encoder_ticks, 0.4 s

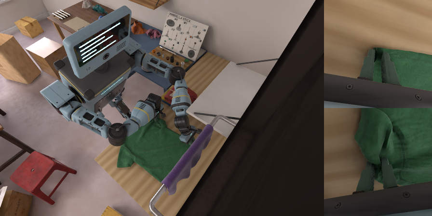R joints 106 -6 -97 91 -105 86 -82, 379 116 795, 4 -1 -100, 2 -100 1, 15. L joints 106 19 -93 72 -125 65 -116, 683 109 797, 47 2 -88, 3 -100 -1, 14. Torso joints 382. Base. Camera 853 -355 1854, -39 43 -81, 78 63 -4
3259,1980,942,3086,856,3021,1114,15,3258,2265,988,2868,627,2791,723,14,382,0,0,2048

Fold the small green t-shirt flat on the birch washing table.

3257,1993,939,3097,855,3018,1113,7,3255,2256,987,2860,623,2787,726,5,382,0,0,2048
